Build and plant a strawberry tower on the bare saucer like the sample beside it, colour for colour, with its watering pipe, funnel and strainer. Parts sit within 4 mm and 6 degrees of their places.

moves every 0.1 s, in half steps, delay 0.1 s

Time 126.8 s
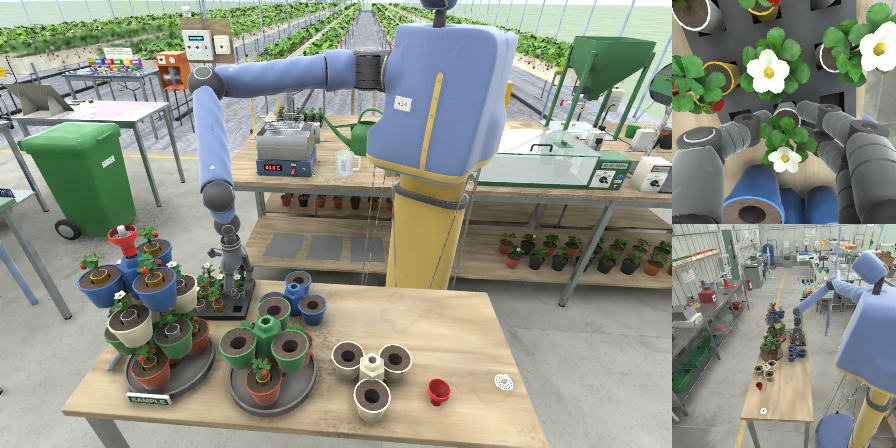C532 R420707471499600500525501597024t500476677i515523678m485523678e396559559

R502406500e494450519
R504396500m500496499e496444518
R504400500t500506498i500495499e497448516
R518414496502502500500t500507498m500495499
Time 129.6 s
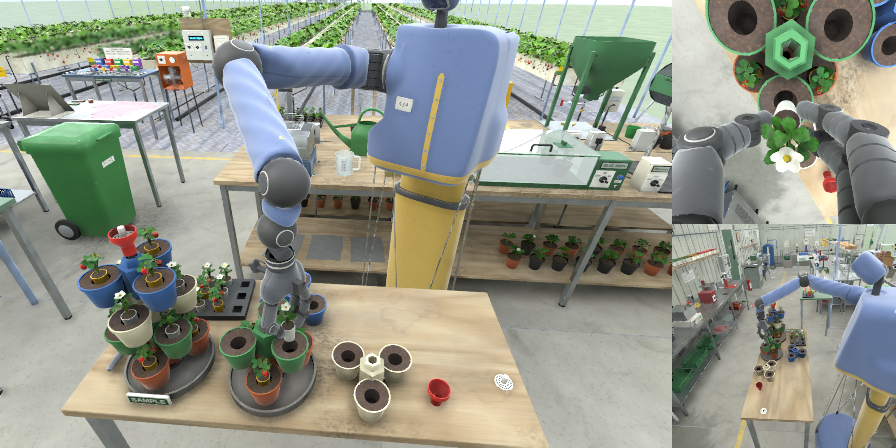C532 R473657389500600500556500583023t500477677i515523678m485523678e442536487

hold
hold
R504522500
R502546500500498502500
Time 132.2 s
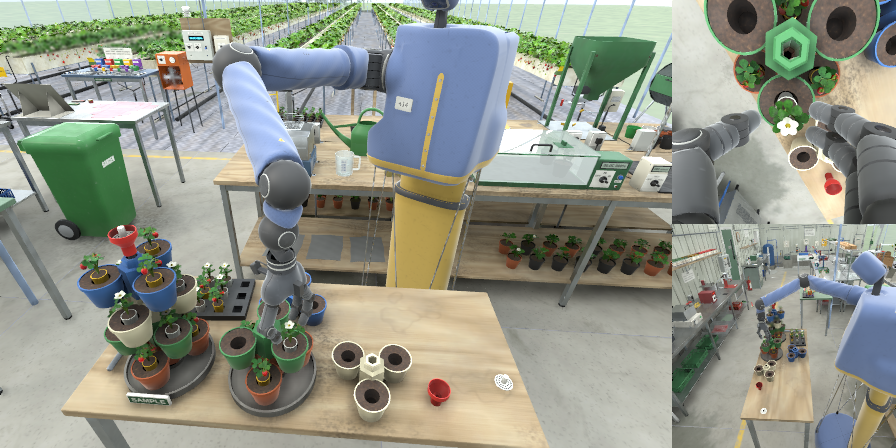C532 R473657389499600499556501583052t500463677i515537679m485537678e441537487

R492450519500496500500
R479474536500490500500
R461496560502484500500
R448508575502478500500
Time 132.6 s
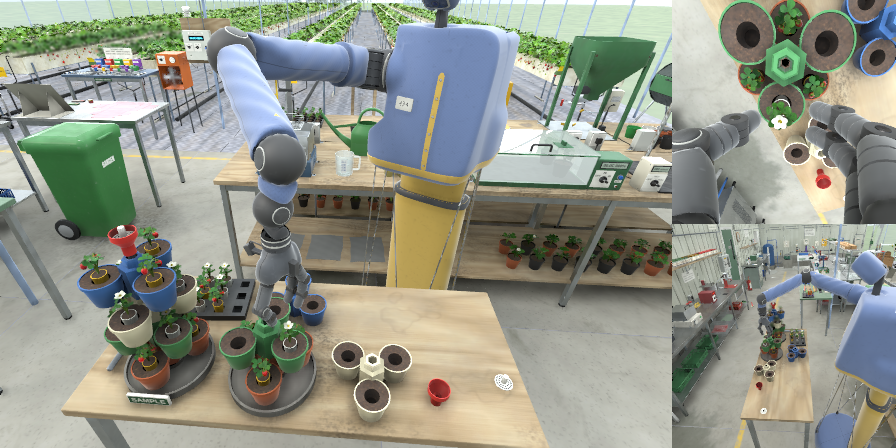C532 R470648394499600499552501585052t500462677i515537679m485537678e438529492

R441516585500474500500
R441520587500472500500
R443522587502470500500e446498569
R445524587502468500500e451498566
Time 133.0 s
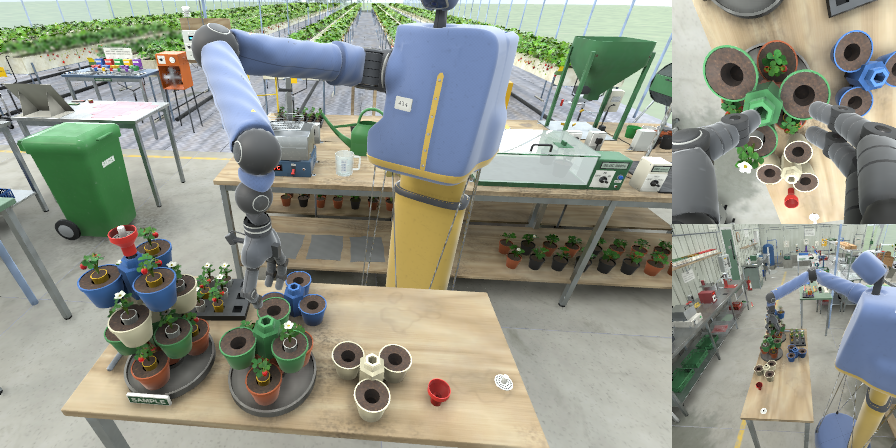C532 R455653415499600499532501595052t500462677i515537679m485537678e422528511

R445526585502466500500e452504568
R443526585502464500500e454504570
R443526585500464500500e456504572
R443528585500464500500e458506574
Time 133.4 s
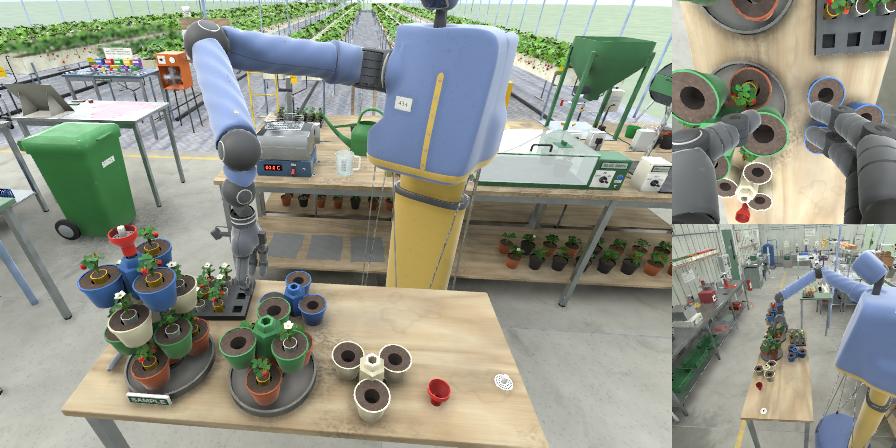C532 R442659433499600499506501600052t500462677i515537679m485537678e411527527

R443530587502464500500e462508571
R443530585502464500500e466508571
R445530585500464500500e468508573
R445530583500464500500e463526583
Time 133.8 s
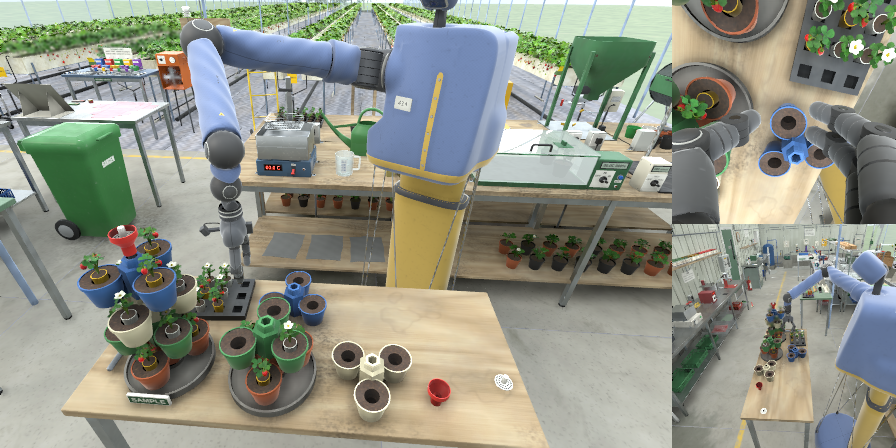C532 R429667451499600499478500598052t500462677i515537679m485537678e404528544

R445530583500466500500e461542590
R443534585502468500500e467542585
R445536585502468500500e469552589
R447536581500470502500e475548584
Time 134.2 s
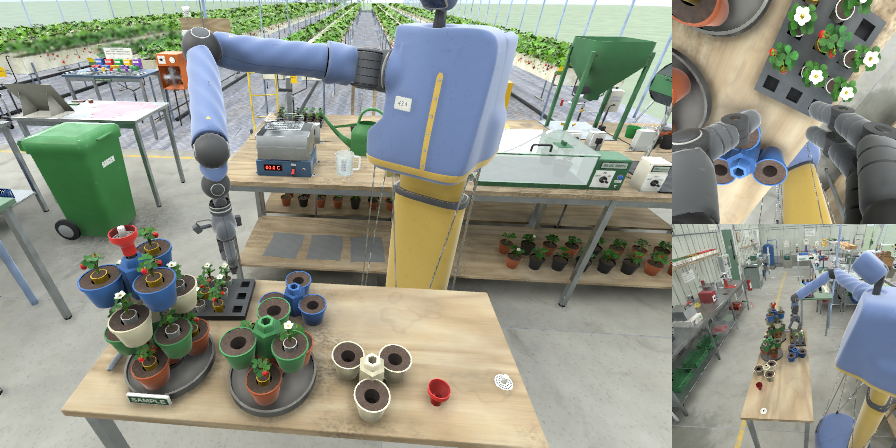C532 R416674470500600500455500589052t500462677i515537679m485537678e396537563

R448538577500474502500
R454538568500480500500e486536567
R466536551500484500500e489546555
R481532534500490502500e493542535
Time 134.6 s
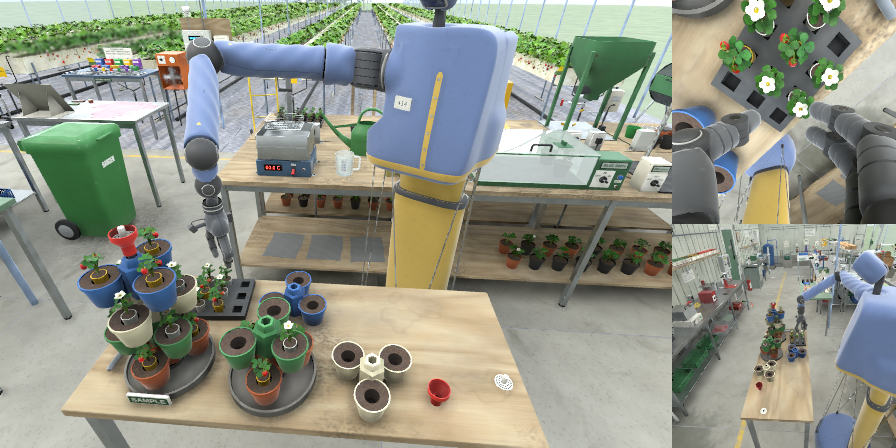C532 R407682483500600500442500581052t500462677i515537679m485537678e393542575

R493516515500496502500
hold
R504496500500500500500
hold
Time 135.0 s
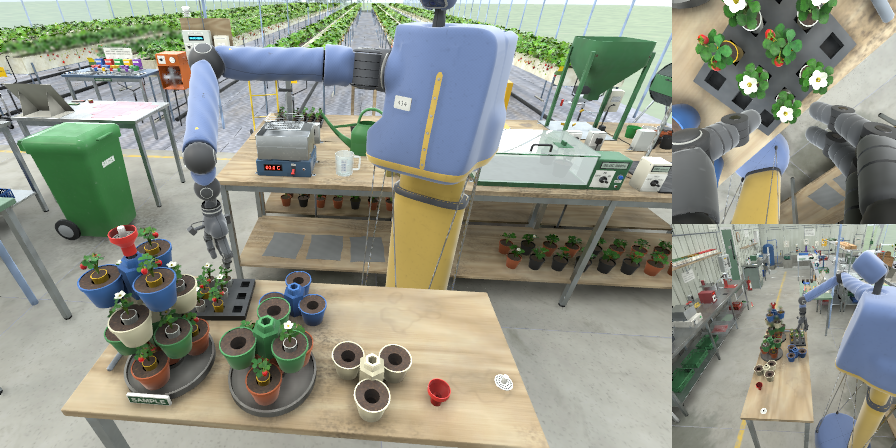C532 R405686486499600500439500579052t500462677i515537679m485537678e393547580

R504502502
R504522504
R506544503
R506564503
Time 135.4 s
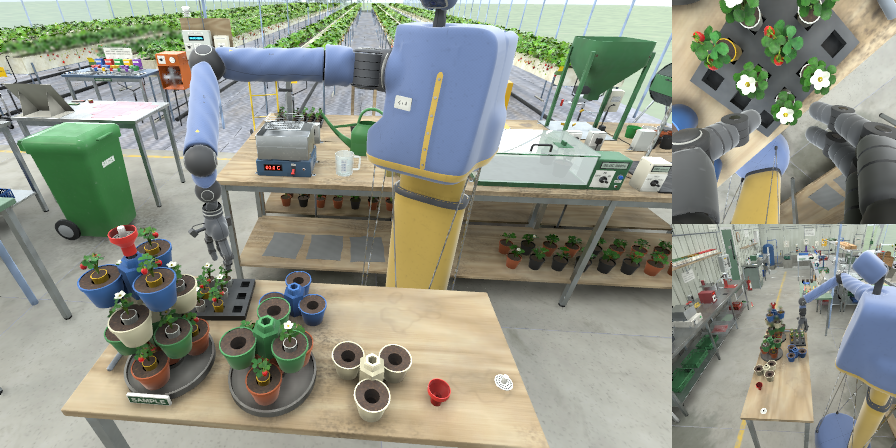C532 R405689486500600500439500579052t500462677i515537679m485537678e393548580

R504572502
R502564502
R504548500
R504532500e502536498
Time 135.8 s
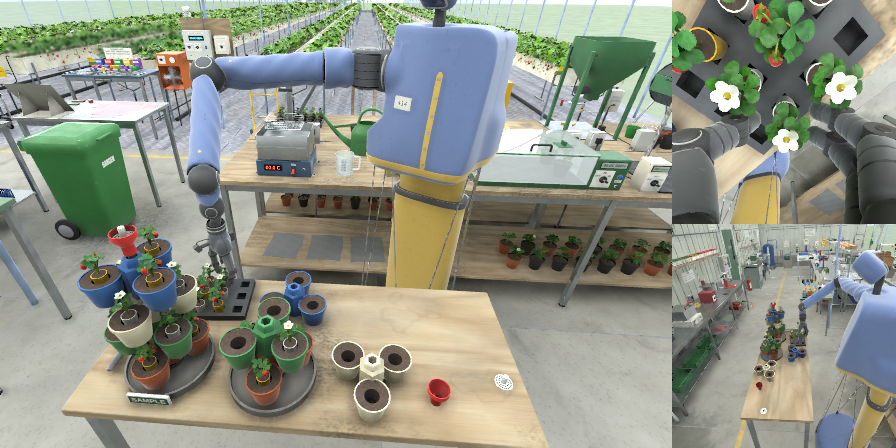C532 R405705486500600500439500579052t500462677i515537679m485537678e393558575

R504522502e501534506
R502512504e500524504
Re500512502
hold
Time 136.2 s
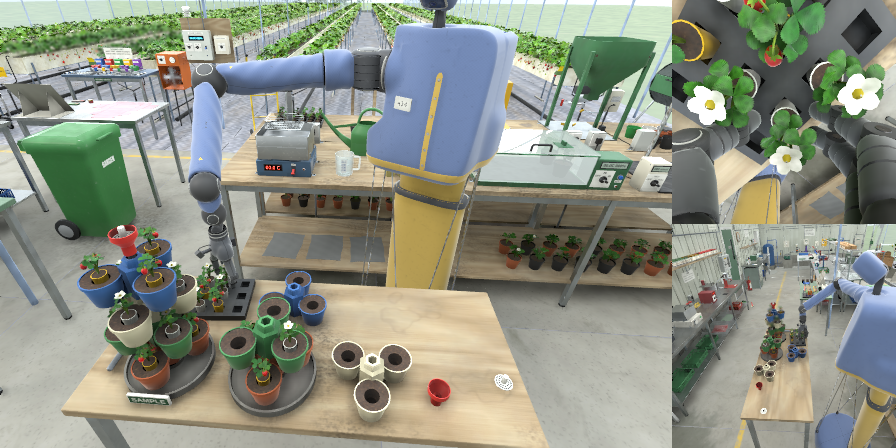C532 R405709486500600500439500579052t500462677i515537679m485537678e393562576

hold
Rt500505500i500495500m500495500
Rt500506500i500494500m500494500
Rt500506500i500494500
Rt500506500i500494500m500494500
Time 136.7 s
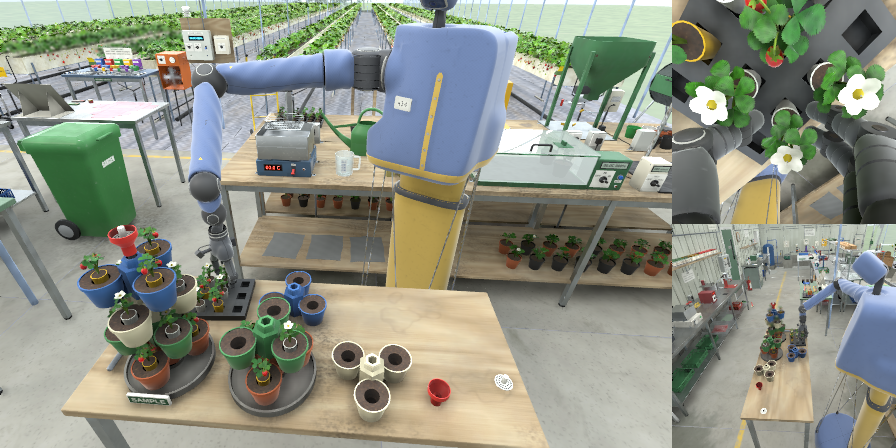C532 R405709486499600500439500579041t500468677i515532679m485532678e393562576

Rt500506500i500494500m500494500
Rt500506500i500494500m500494500
Rt500506500i500494500m500494500
Rt500506500i500494500m500494500
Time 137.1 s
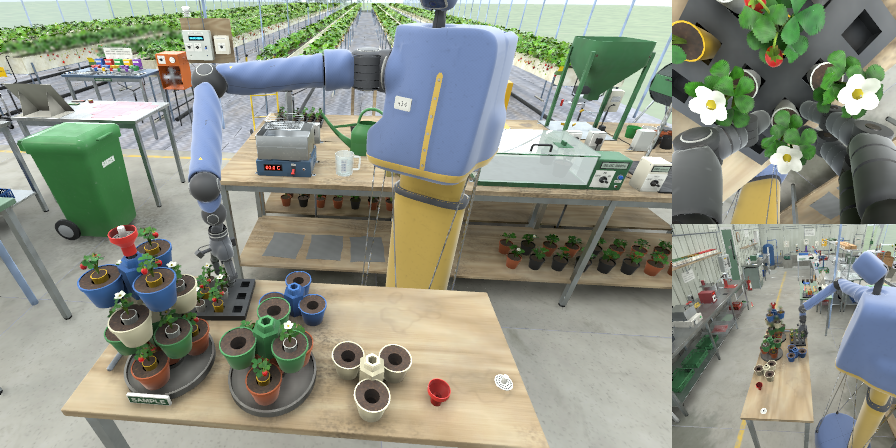C532 R405709486500600500439500579029t500474677i515526679m485526678e393562576

Rt500506500i500494500m500494500
Rt500500499i500499499m500494499
Rt500503499i500496499m500498499
Rt500507497i500494497m500497498
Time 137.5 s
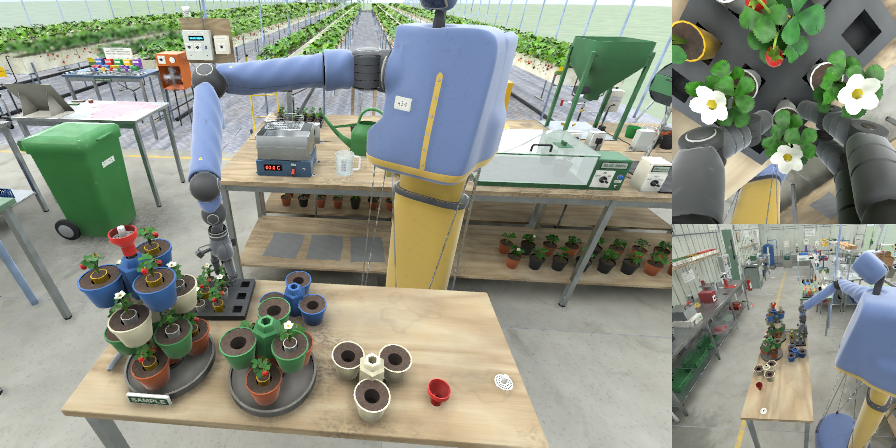C532 R405709486499600500439500579024t500475677i515524679m485521678e393562576

R502494500
R502474500i500495499
R504448500t500506498i500495499
R504420502
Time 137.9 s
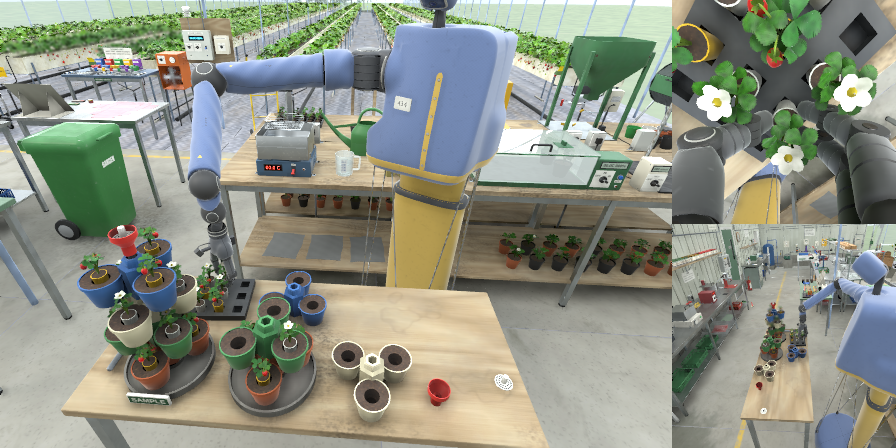C532 R405704486499600500439500579023t500477677i515524679m485522678e393560578

R504402500i500494498
R502400500m500496499
R504406496t500507498i500493498e499460514
R510424479e503464486
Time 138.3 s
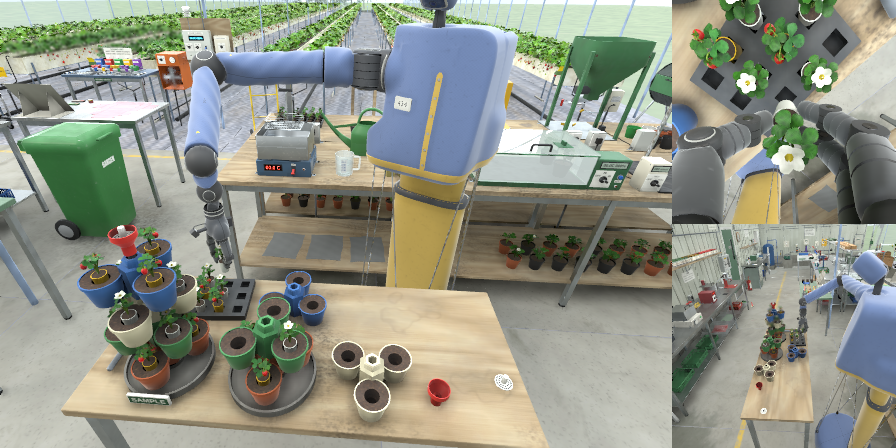C532 R405684486499600499439500579023t500477677i515524678m485522678e392550583

R518442456502502500500
R528452429502504500500
R537458413502506500500
R540460404500506500500
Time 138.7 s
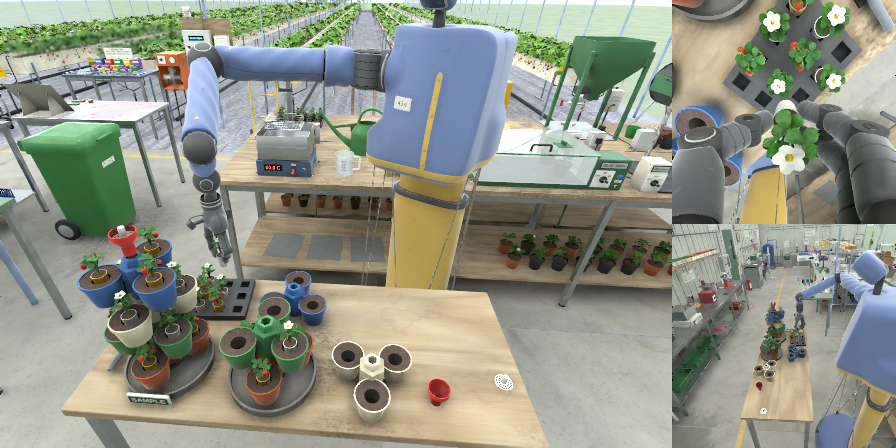C532 R410673473500600500441500581023t500477677i515524678m485522678e394545571

R542462404500506500500
R542464404500506500500e524486406
R542466402500506500500e530486401
R542468400498508502500e532490405
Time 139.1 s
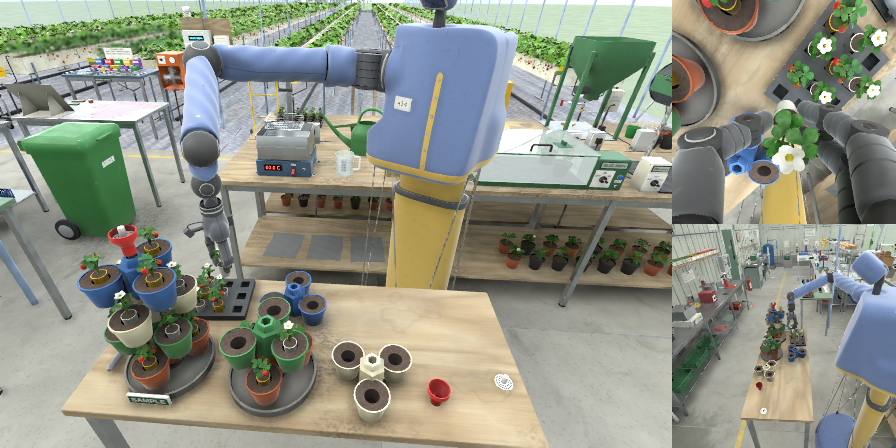C532 R419666452500600500445500584023t500477677i515524678m485522678e399542551

R542470400498508502500
R542470402500506500500
R544472402500506500500e552472397
R542474400498508502500e556466401
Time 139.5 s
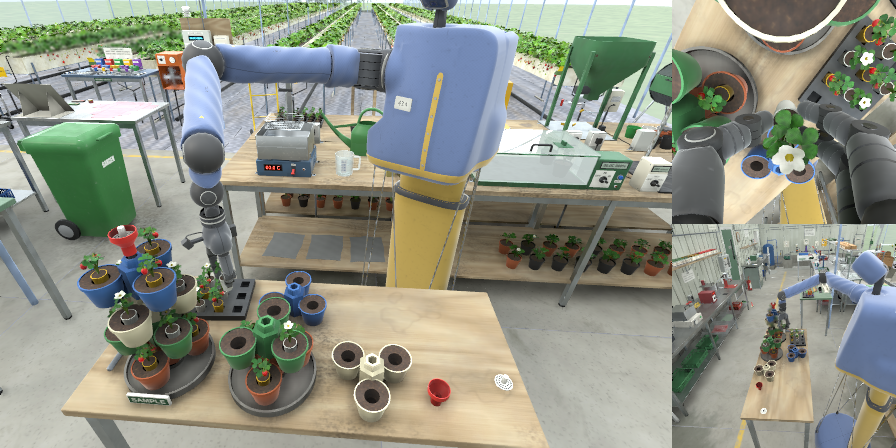C532 R427661430500600501450500586023t500477677i515524678m485522678e408538530

R542472398498508502500e556484407
R542476400498506500500e558504407
R542478402498506500500
R540486406498506502500
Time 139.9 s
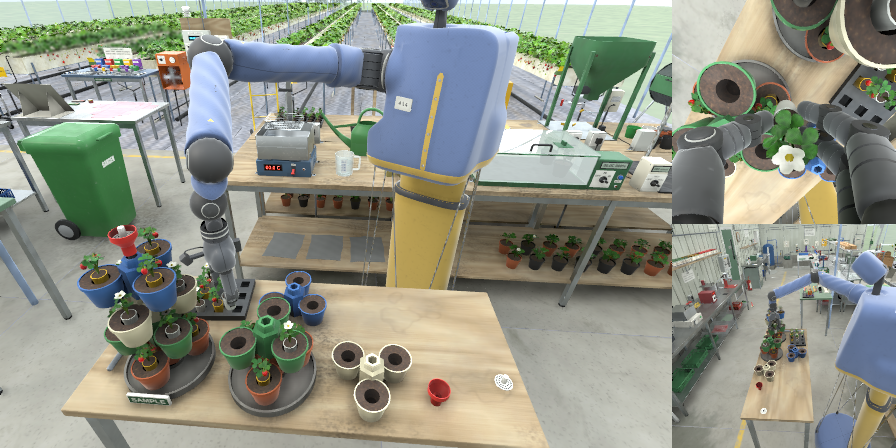C532 R434656410500600500454500589023t500477677i515524678m485522678e417536515

R539492412
R530502431498502500500
R520510456498502500500
R510506481
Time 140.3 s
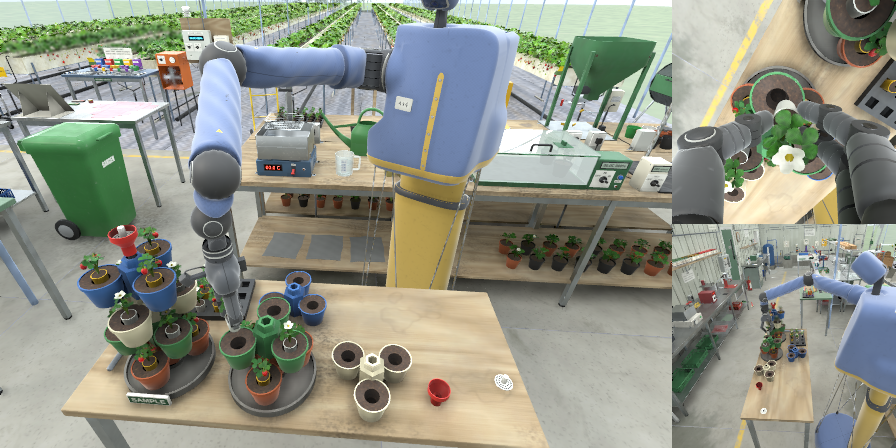C532 R441657393500600500456500590023t500477677i515524678m485522678e431539497

hold
hold
hold
R506524498500502500500
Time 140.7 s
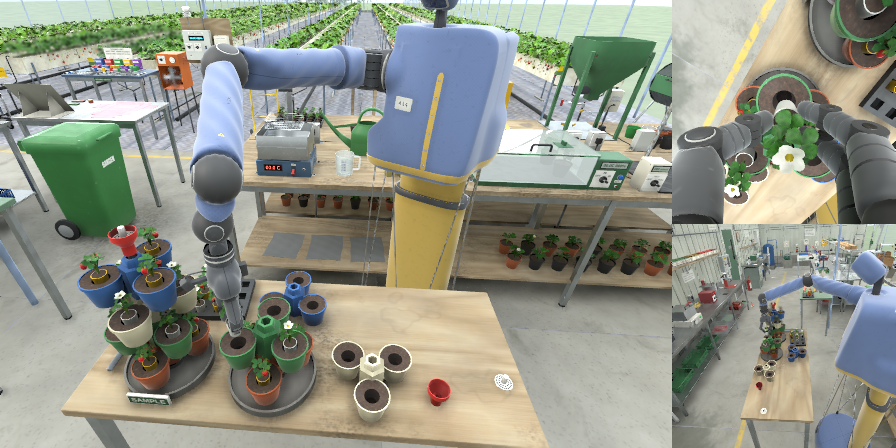C532 R442657392500600499456500590023t500477677i515524678m485522678e431539497

R508548495
R506556499
R502544502500500502500
R502532502
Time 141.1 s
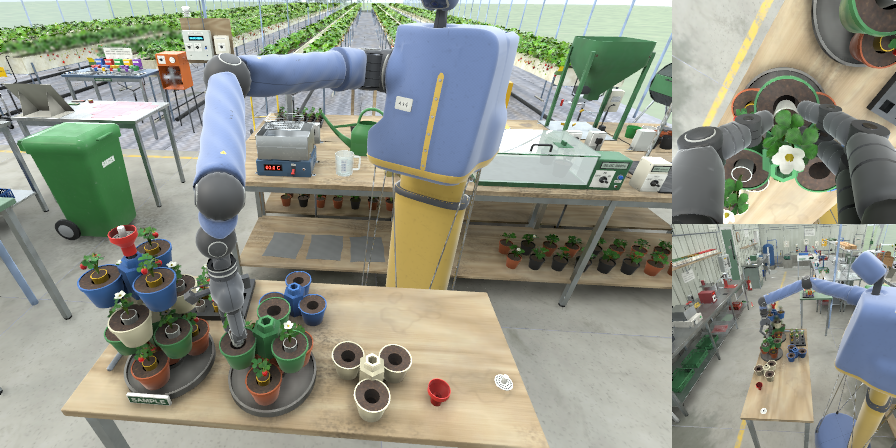C532 R442668391499600500457500590023t500477677i515524678m485522678e433545495

R504524502
R504510502
hold
hold
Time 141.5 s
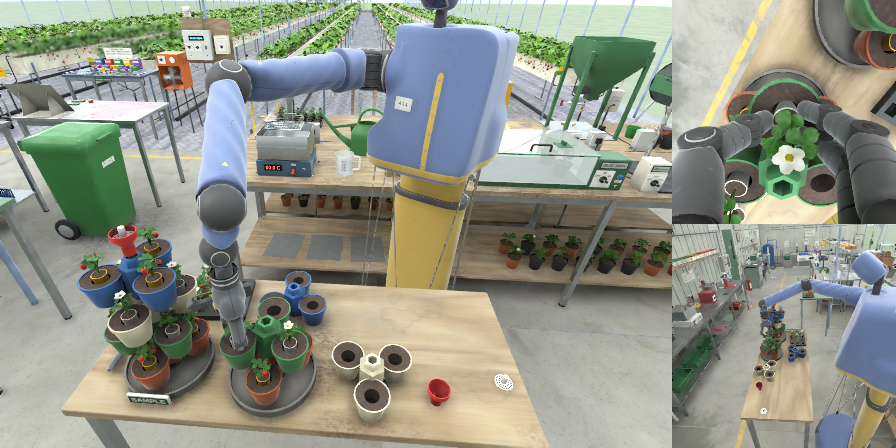C532 R442671391499600500457500590023t500477677i515524678m485522678e433548494

Rt500503499i500496499m500498499
R504496502t500500501i500499500m500499500
R504494502t500498500i500502500m500502500
R502492502t500497500i500503500m500503500
R502492502t500497499i500504500m500505500
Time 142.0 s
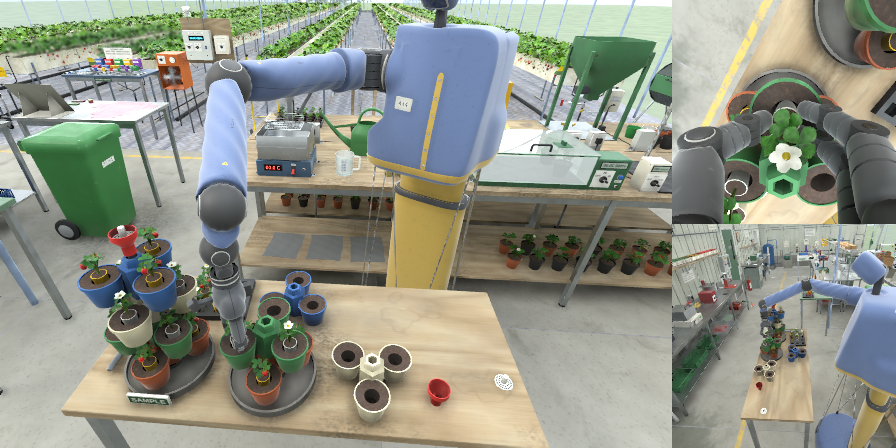C532 R442671391499600500457500590026t500475677i515525679m485523678e433547494

R504492502t500492500i500507500m500508500
R504488500t500488499i500511499m500512500
R504482500t500490500i500509499
R504472500
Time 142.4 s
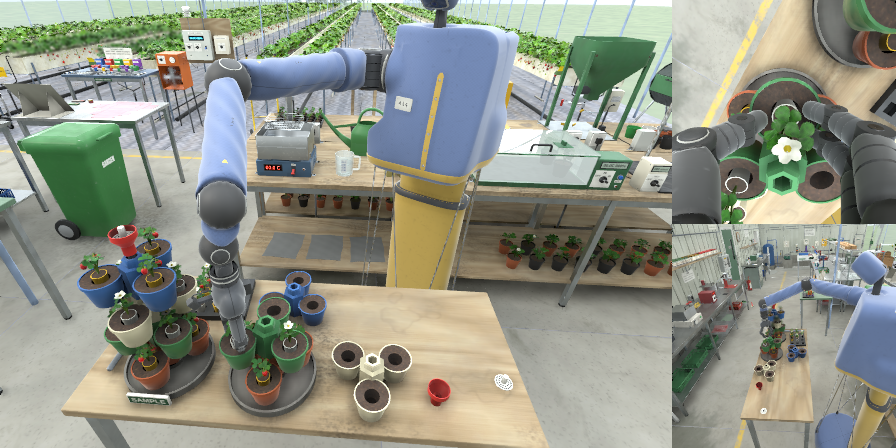C532 R442669391499600500457500590045t500466677i515533678m485532678e433546495

R502460502i500502500
R502446502
R502436502
R504428502
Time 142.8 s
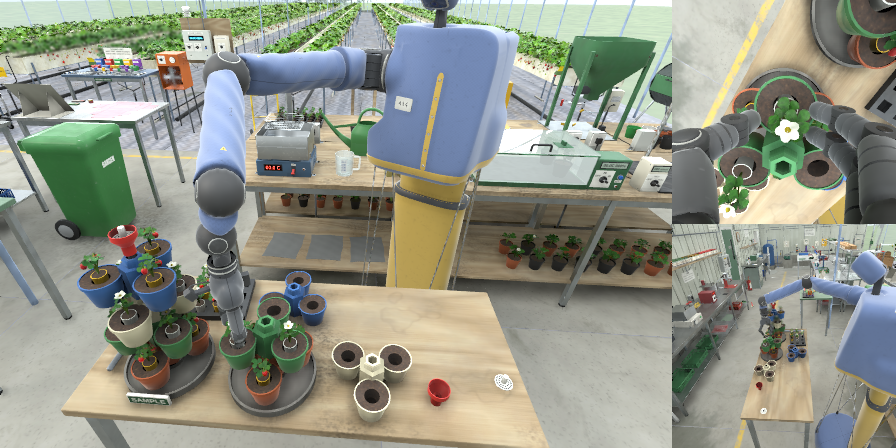C532 R442662391499600500457500590052t500462677i515537678m485536678e432542496

R504428506502502500500e510444501
R506442526502508500500e501440512
R506462550500516500500e477466532
R503482578500524500500e451492558
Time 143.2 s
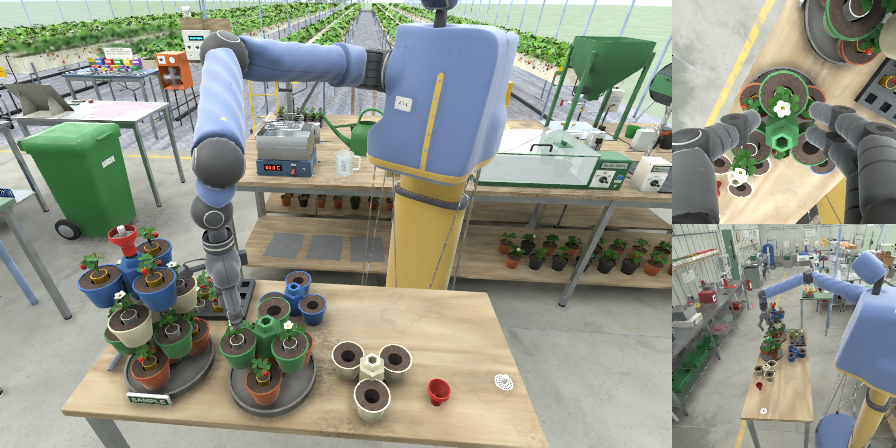C532 R443647395499600500461500592052t500462677i515537678m485536678e429529501

R498492597500530498500e440502571
R494502601502536498500e442504575
R492508597502538498500e455490566
R489512589502536500500e461490563
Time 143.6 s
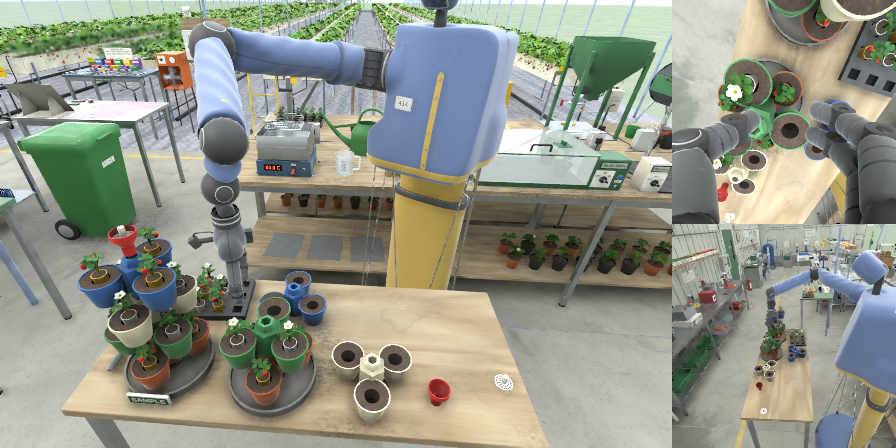C532 R441647415499600499484501599052t500462677i515537678m485536678e417527518

R487512581502536500500e461506562
R482518578502538500500e459522564
R476518576500538500500e461524563
R474520574500536500500e465524561
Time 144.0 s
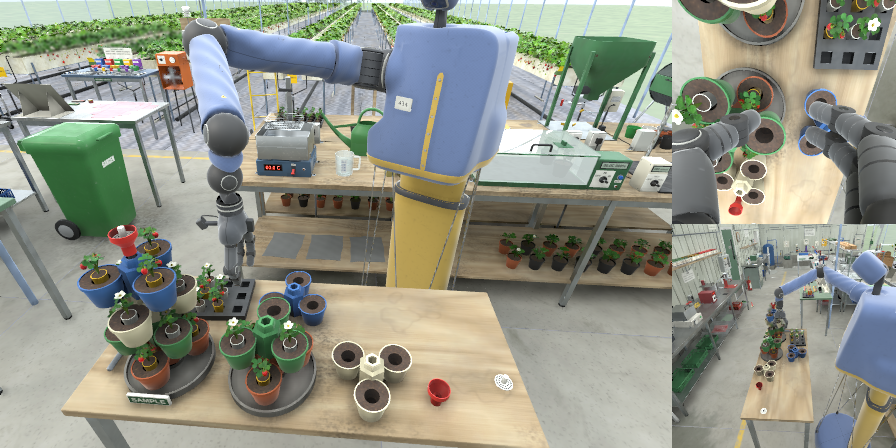C532 R438650430499600500508501600052t500462677i515537678m485536678e410527529

R474522570502536498500e467526561
R472522567502538500500e471530557
R469522563500538500500e473528558
R467526561500536500500e475528558
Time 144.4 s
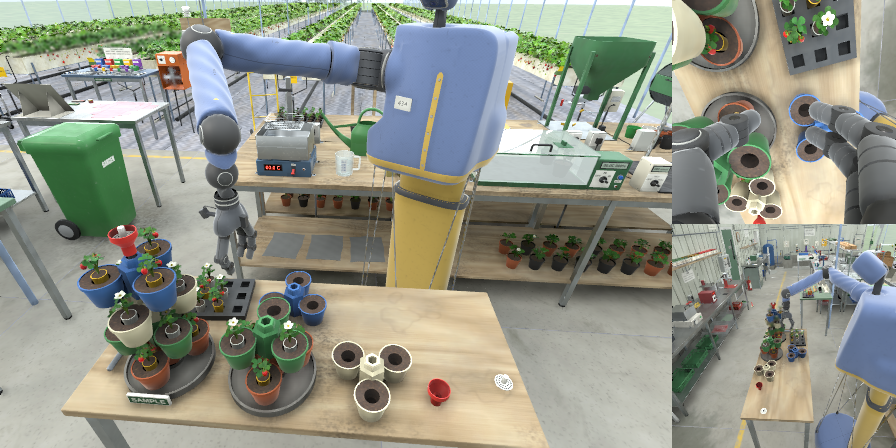C532 R430656447499600500539501592052t500462677i515537678m485536678e401533547

R465528561502536500500e477526558
R463528559502536500500e479524558
R461528558500536500500
R459530556500536500500
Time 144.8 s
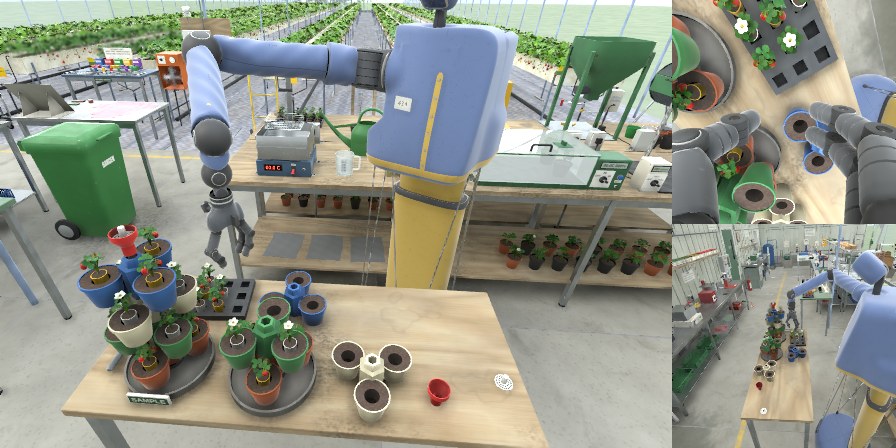C532 R422662460500600500562500578052t500462677i515537678m485536678e397538560

R455534556500538500500
R450536554500538502500
R446538553500538502500e488524553
R442542553500536500500
